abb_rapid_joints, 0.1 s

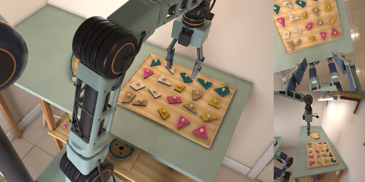R joints 15 9 6 91 -1 81 -8, 461 -74 345, -1 0 -100, -2 -100 0, 77. Torso joints 323. Base. Camera -196 -251 974, 58 30 -75, 50 -87 4
MoveAbsJ [15.0,8.8,6.0,90.8,-0.9,80.9,-8.0], vmax, fine, tool0;
g_MoveTo 77.2;
Set_torso [323.0];
Set_base [0.0,0.0,0.0];

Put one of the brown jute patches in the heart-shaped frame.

MoveAbsJ [14.9,14.5,5.5,91.9,-1.5,73.6,-7.3], vmax, fine, tool0;
g_MoveTo 37.3;
